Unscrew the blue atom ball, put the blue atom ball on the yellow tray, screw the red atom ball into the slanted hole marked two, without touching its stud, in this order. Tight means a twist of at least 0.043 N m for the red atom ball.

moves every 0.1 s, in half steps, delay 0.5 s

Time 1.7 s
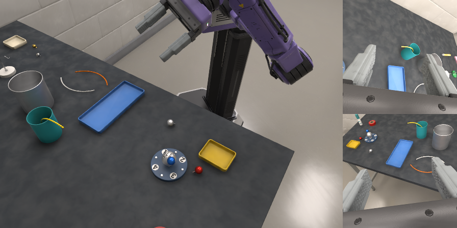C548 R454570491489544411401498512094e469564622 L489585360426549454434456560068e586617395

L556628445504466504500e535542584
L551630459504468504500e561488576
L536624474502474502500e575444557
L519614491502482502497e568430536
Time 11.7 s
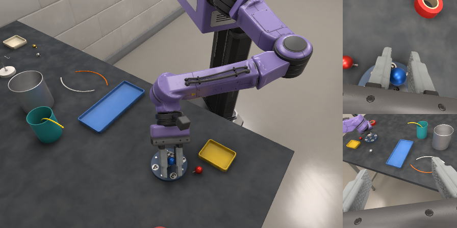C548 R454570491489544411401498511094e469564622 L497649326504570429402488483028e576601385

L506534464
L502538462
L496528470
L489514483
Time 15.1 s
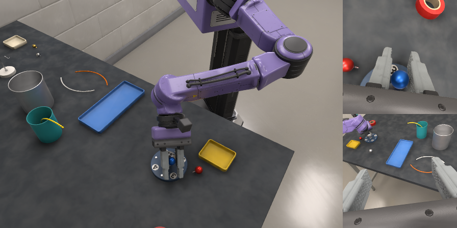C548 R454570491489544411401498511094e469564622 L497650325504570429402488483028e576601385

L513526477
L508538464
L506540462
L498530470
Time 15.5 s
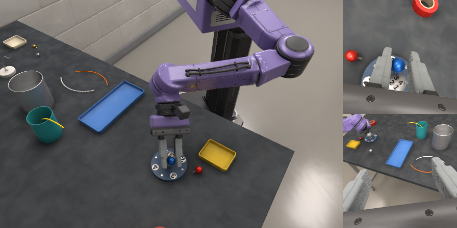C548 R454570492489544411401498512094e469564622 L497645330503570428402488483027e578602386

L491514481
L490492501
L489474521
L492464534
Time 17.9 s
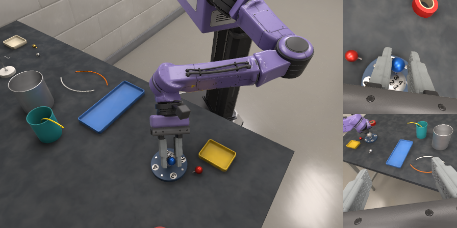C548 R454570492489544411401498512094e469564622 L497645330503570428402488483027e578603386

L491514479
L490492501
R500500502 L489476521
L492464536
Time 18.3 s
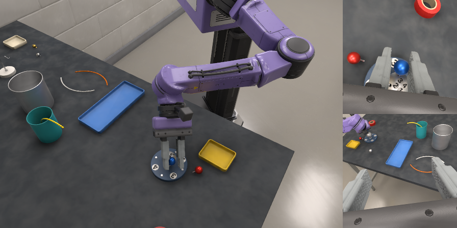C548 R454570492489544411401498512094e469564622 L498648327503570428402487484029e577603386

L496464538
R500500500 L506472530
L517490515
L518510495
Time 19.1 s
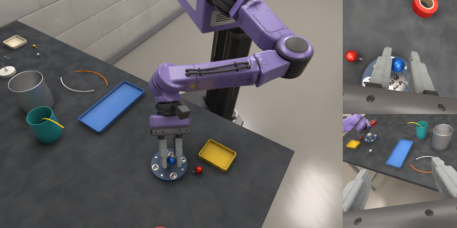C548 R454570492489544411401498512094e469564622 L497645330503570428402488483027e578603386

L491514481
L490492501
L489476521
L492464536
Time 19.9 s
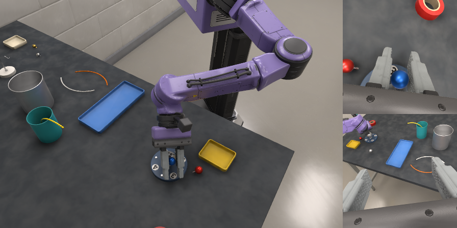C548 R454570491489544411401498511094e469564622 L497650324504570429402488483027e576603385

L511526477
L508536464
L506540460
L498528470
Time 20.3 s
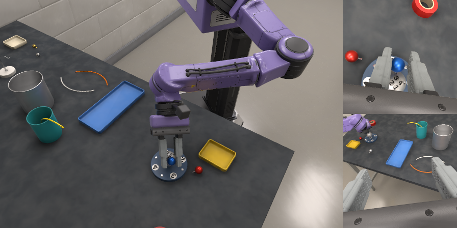C548 R454570492489544411401498512094e469564622 L498645330503570428402488483027e578603386

L491514481
L490492501
R500500502 L489476521
L492464536
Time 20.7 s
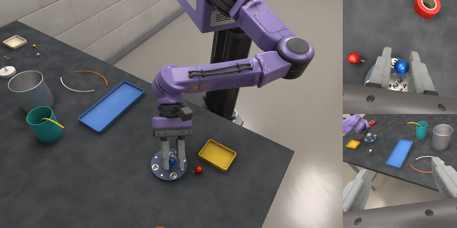C548 R454570492489544411401498512094e469564622 L498648327503570428402487484028e577604386

L496462540
R500500500 L502472530
L509486517
hold
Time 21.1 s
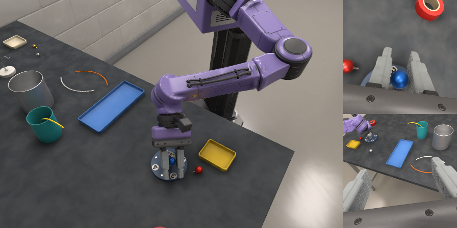C548 R454570491489544411401498511094e469564622 L497650324504570429402488483027e576603385

R500500500
hold
L500500500
hold
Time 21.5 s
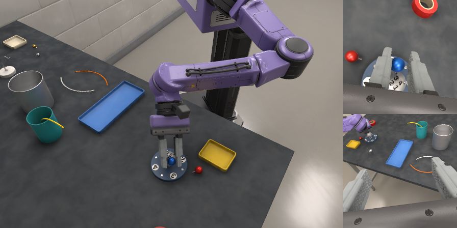C548 R454570492489544411401498512094e469564622 L497645330503570428402488483027e577603386

hold
hold
hold
L498500500
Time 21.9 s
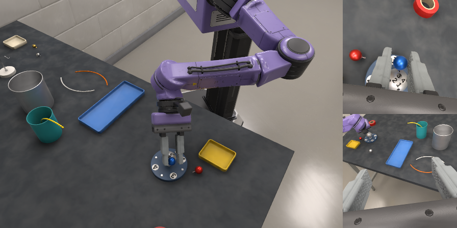C548 R454570491489544411401498512094e469564622 L498645330504570429402488483027e578604386

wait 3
L504500502
L508502500
L509512491498500500500
L505524478
L506534466
L504536464
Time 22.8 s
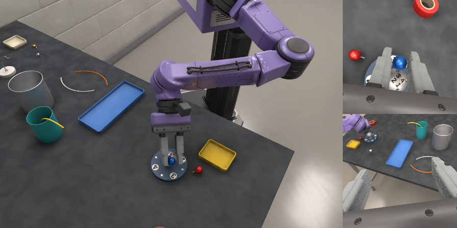C548 R454570491489544411401498512094e469564622 L497645330504570429402488483027e578603386

L496526472
L487512483
L486492503
L489476519
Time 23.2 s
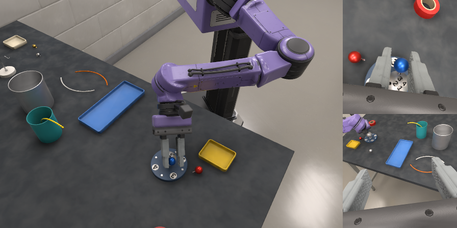C548 R454570492489544411401498512094e469564622 L498647327503569428402488483028e578604386

L494466532
L498462536
L506472528
L515488517
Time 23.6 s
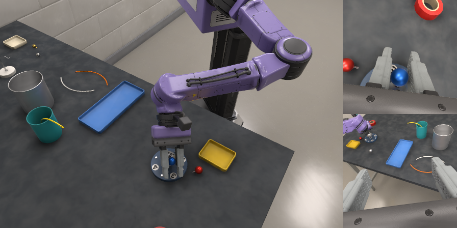C548 R454570491489544411401498512094e469564622 L497650324504569428402488483028e575603385

R500500500 L516508497
L511522479e506500502
L506532466e498496498
L504536464e494492496
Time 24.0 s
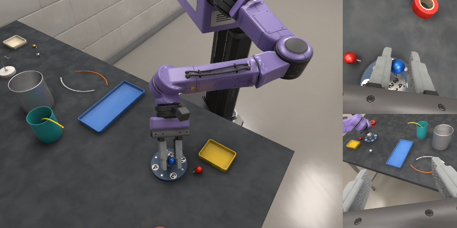C548 R454570492489544411401498512094e469564622 L497645329503569428402488483027e577603385

L496526472
L487512483
L486492501
L487476521
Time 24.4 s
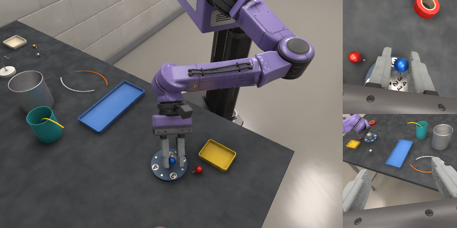C548 R454570492489544411401498512094e469564622 L498648327503569428402487484028e578604386

L494466534
L496462536
L506472528
L515488515
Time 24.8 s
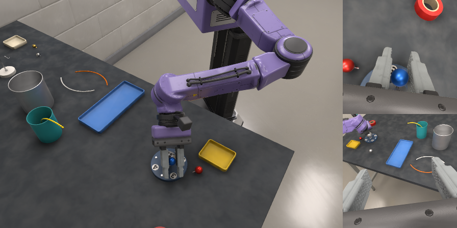C548 R454570491489544411401498512094e469564622 L497650324504569428402488483028e575602385

L516508497
L511524479
L506532468
L504536464
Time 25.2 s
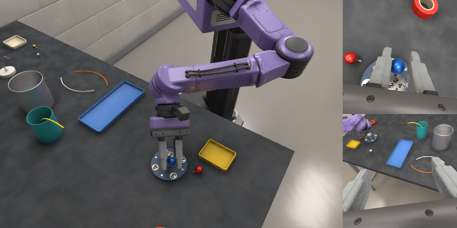C548 R454570492489544411401498512094e469564622 L497645329504569428402488483027e577602385

L496526472
L487512483
L484490501
L487476521
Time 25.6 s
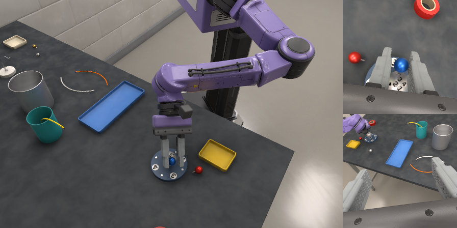C548 R454570492489544411401498512094e469564622 L498647327503569428402487483028e578603386

L494466534
L496462536
L500472526
L505484516
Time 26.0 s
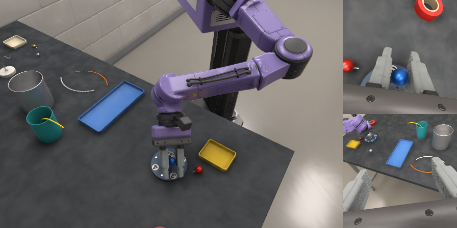C548 R454570491489544411401498512094e469564622 L497650324504569428402488483028e575602385

L506494506
L506500502
hold
hold
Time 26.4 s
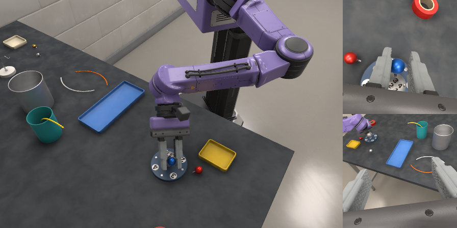C548 R454570492489544411401498512094e469564622 L497645329504569428402488483027e577602385

L500500500
hold
L502500500
L508500502502500500500
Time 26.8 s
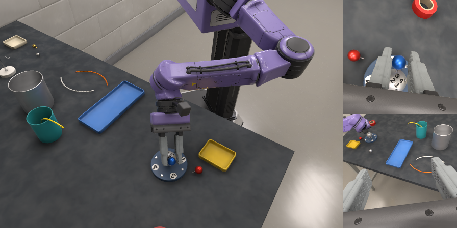C548 R454570492489544411401498512094e469564622 L497644330504569428402488483027e577603386

L510502501
L508504499
L504506494
L504508492
L499508492
L491504491
L484500495
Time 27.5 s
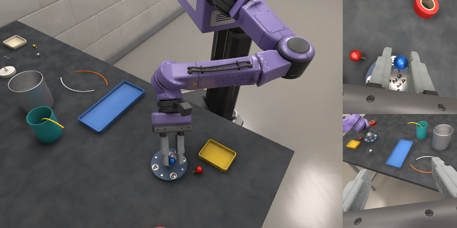C548 R454570491489544411401498512094e469564622 L498645330503570428402488483028e578604386

L486494499
L492492505
L498492508
L500492508
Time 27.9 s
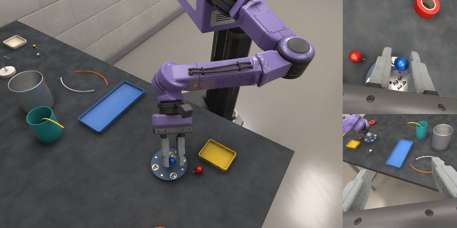C548 R454570492489544411401498512094e469564622 L498646329503570429402488483028e578603386

L506494506
L508498504508502502503
L506502502520504505500
L504504502534506508500
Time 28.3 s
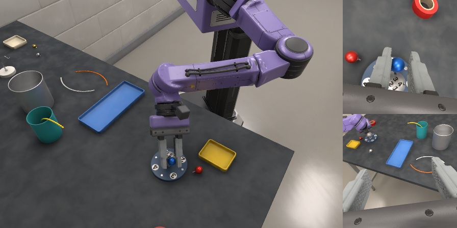C548 R454570491489544411401498512094e469564622 L497645328504570429402488483028e576602385

L500504502542508509500
L500504502545510511500
L498504504545510511500
L498502504545508511500
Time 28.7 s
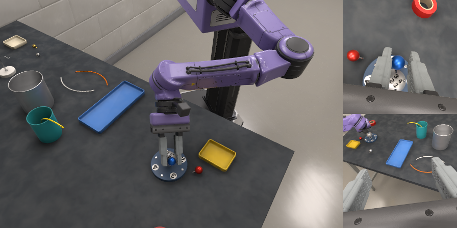C548 R454570492489544411401498512094e469564622 L497645330502572431402487483031e578604386

L498502504545508511500
L500502504545508511500
L500502504545510511500
L500500506545510511500
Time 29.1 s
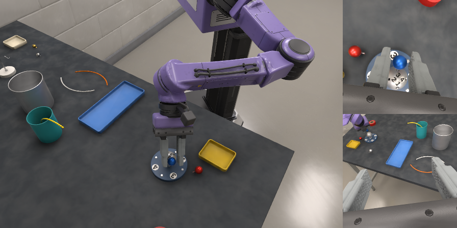C548 R454570492489544411401498512094e469564622 L497645330496585447402486485031e578605387

L498500506545510511500
L498500506545508511500
L500500504545508511500
L500498504545508511500
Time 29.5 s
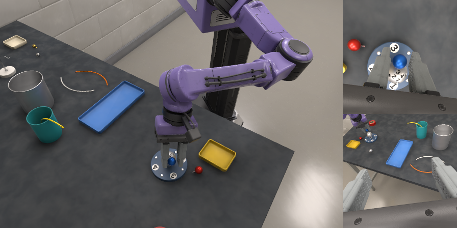C548 R454570491489544411401498512094e469564622 L497646330488596474402484486031e576604386

L500498504545508511500
L500498504531530512500
L500498502509566519500
L500498502486600525500
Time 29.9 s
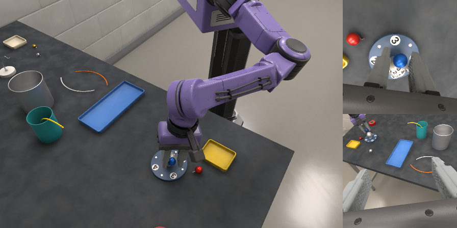C548 R454570491489544411401498512094e469564622 L497646331482598500403482486031e572601383

L500498500474620530500
L500498500468628532500
L500500500466632532500
L500500500466632532500
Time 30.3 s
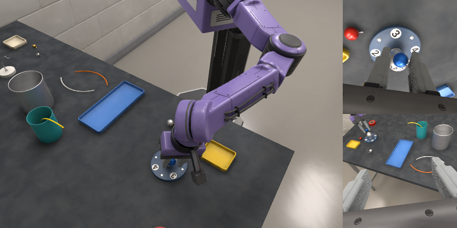C548 R454570491489544411401498512094e469564622 L497646332477595522403477497031e567596381

L500500500468632532500
L500500500468630532500
L500500500468630534500
L500500500468630534500
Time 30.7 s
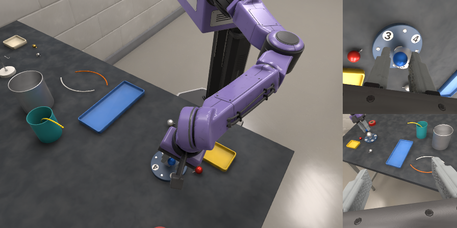C548 R454570492489544411401498512094e469564622 L497646332477594524423467554031e566596381

L500500500468632532500
L500500500468632532500
L500500500468632532500
L500500500468630532500
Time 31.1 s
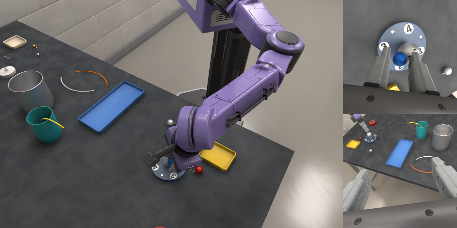C548 R454570491489544411401498512094e469564622 L497646332477594523496475597031e566596381

L500498500468630532500
L500498502479586523500
L500500502498508502500
L500500500517432483488
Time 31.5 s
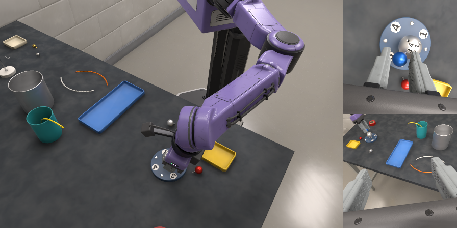C548 R454570491489544411401498512094e469564622 L497646332477594523559494581031e566595381

L500500500528386472500
L502500500532370468500
L502500500532366468500
L502500500534366466500
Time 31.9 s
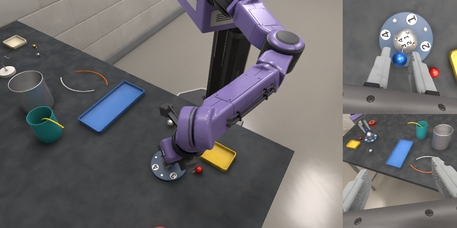C548 R454570491489544411401498512094e469564622 L497646332476594523594516530031e567596381

L502500500534366466500
L500500500534366466500
L500500502532366466500
L500500502532366466500
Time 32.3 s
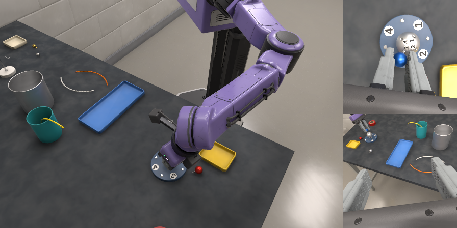C548 R454570491489544411401498512094e469564622 L497646332477594523563496578021e566596381

L500500502532366468500
L500500502534366468500
L500500502534366468500
L500500502534366466500
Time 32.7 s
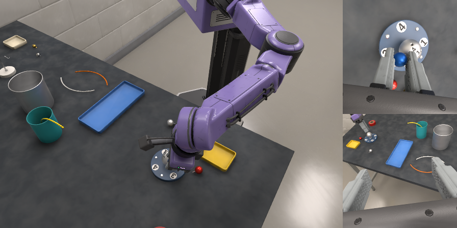C548 R454570491489544411401498512094e469564622 L497646332477594524491473596021e566595381

L500500502534366466500
L500498502534366466500
L500498500532366468500
L500498500532366468500
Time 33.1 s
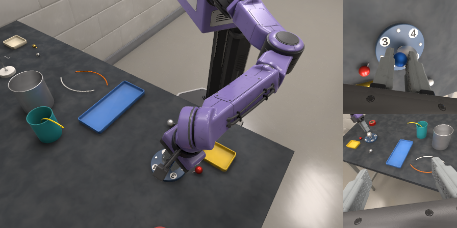C548 R454570491489544411401498512094e469564622 L497646332476594523424467556021e566596381

L500500500534366468500
L500500500534366466500
L500500500534366466500
L502500500534366466500
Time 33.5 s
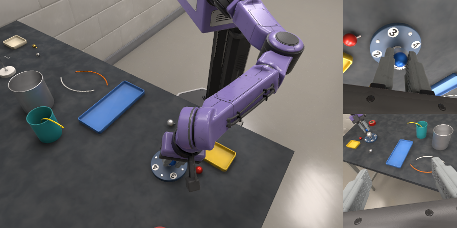C548 R454570491489544411401498512094e469564622 L497646332476594524405483473021e566596381

L502500500532366468500
L502500500534366468500
L502500502534366468500
L502500502534366466496
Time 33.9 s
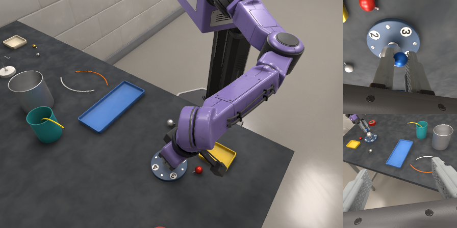C548 R454570492489544411401498512094e469564622 L496646332476594524441505419021e566596381

L502500502534366466500
L502496498528390472500
L502490494519428483500
L502488492
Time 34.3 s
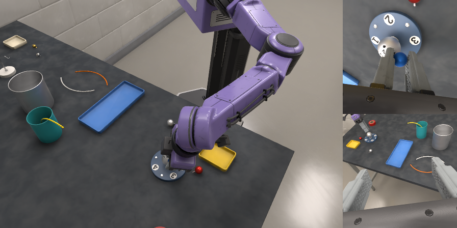C548 R454570491489544411401498512094e469564622 L496646332476594523523529407021e567597381

L502490494502490498500
hold
hold
L500500500
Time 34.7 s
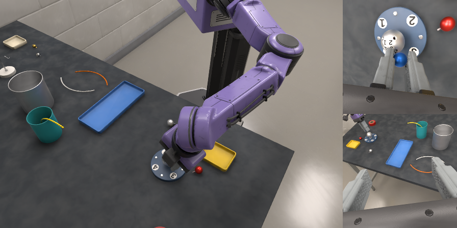C548 R454570491489544411401498512094e469564622 L497646332476594523575533443021e566597381

hold
L502496498
L503484490
L507470482498502500500
